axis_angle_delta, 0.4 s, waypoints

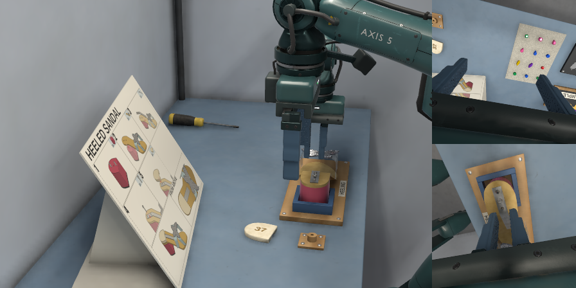R 364 30 127, 0 0 -100, 100 1 0, 19. L 349 450 307, 0 0 -100, 0 100 0, 110. Base. Camera 246 1304 683, 23 -89 -39, -97 -24 -2

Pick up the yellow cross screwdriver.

right position: 0.0 -0.1 0.0; rotation: 0.89 0.45 -0.05 0.1
left position: 0.0 -0.1 0.0; rotation: 0.99 -0.14 0.02 0.1
base: 1.2 -4.5 -0.2
